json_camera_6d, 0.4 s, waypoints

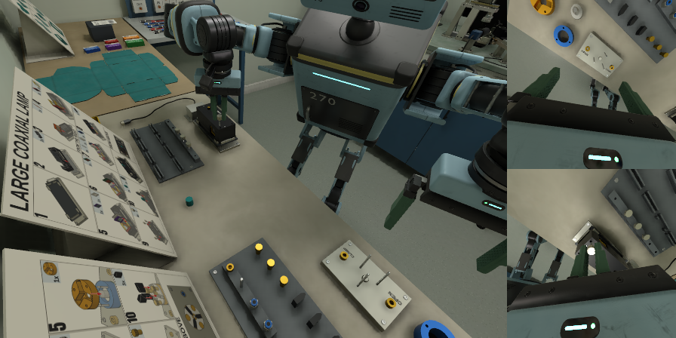R -95 -150 690, -7 71 70, -100 -2 -7, 13. L 257 100 347, -5 71 70, -85 -40 34, 110. Base. Camera 1349, 6 -71 -70
{"right": {"position": [-0.095, -0.150, 0.690], "rotation": [0.033, 0.703, -0.710, -0.997, -0.024, -0.071], "gripper": 0.013}, "left": {"position": [0.257, 0.100, 0.347], "rotation": [-0.522, 0.577, -0.628, -0.851, -0.398, 0.342], "gripper": 0.110}, "base": [0.000, 0.000, 0.000]}

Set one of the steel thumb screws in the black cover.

{"right": {"position": [-0.095, -0.147, 0.693], "rotation": [0.332, 0.677, -0.657, -0.942, 0.202, -0.268], "gripper": 0.000}, "left": {"position": [0.257, 0.100, 0.347], "rotation": [-0.522, 0.577, -0.628, -0.851, -0.398, 0.342], "gripper": 0.110}, "base": [0.000, 0.000, 0.000]}
